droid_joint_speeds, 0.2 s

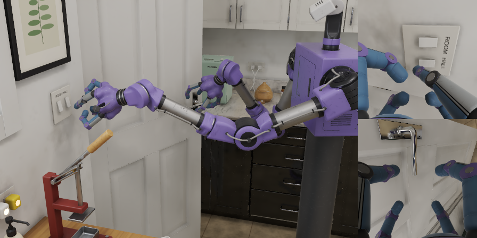R joints 9 12 137 40 -148 -43, 510 -411 1078, 49 -49 -72, 13 86 -50, 99, tips 0 -59 179, 59 0 179, 0 60 179, -59 0 179. L joints 60 -3 57 37 -53 -144, 991 146 1240, 91 -32 -26, 41 60 69, 15, tips 0 0 179, 34 0 132, 0 -35 132, -34 0 132. Camera 639 1608 1716, -1 -94 -34, -100 2 -1

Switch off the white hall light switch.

[0.00, 0.00, 0.00, 0.00, 0.00, 0.00, 0.49, 0.000, 0.000, 0.000, 0.000, 0.000, 0.000, 0.000, 0.000, 0.000, 0.000, 0.000, 0.000, 0.20, -0.03, -0.40, -0.03, 0.23, -0.14, 0.92, 0.000, 0.000, 0.000, 0.000, 0.000, 0.000, 0.000, 0.000, 0.000, 0.000, 0.000, 0.000]
